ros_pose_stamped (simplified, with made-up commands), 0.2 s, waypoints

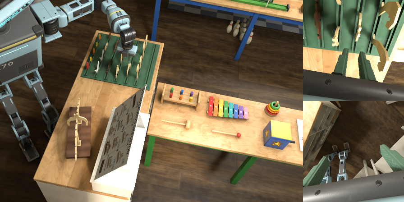R 433 -345 374, 0 0 -100, 0 -100 0, 110. L 324 576 158, -1 0 -100, 80 60 0, 22. Base. Camera 1369 -210 1567, -41 42 -81, 61 79 9
right_pose: {position: {x: 0.4332, y: -0.3448, z: 0.3739}, orientation: {x: -1.000, y: 0.001, z: 0.000, w: 0.001}}
right_gripper: {position: 0.1100}
left_pose: {position: {x: 0.3244, y: 0.5756, z: 0.1579}, orientation: {x: -0.448, y: -0.894, z: 0.001, w: 0.003}}
left_gripper: {position: 0.0222}
base: {forward: 0.0000, left: 0.0000, turn_left: 0.000}

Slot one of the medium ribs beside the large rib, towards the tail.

right_pose: {position: {x: 0.4335, y: -0.3449, z: 0.3736}, orientation: {x: -1.000, y: 0.001, z: 0.000, w: 0.000}}
left_pose: {position: {x: 0.3117, y: 0.6043, z: 0.1468}, orientation: {x: -0.412, y: -0.911, z: 0.001, w: 0.007}}
